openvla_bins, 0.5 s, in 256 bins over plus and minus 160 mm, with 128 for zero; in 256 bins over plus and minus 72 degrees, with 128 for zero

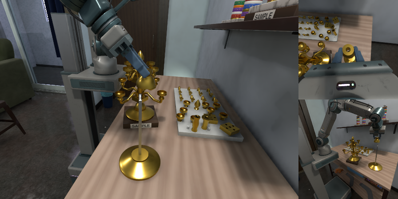R -14 -79 387, 62 69 39, 6 45 -89, 35. Base. Camera 439, 3 -89 -45

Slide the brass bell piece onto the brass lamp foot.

119 131 120 128 128 128 58 128 128 128
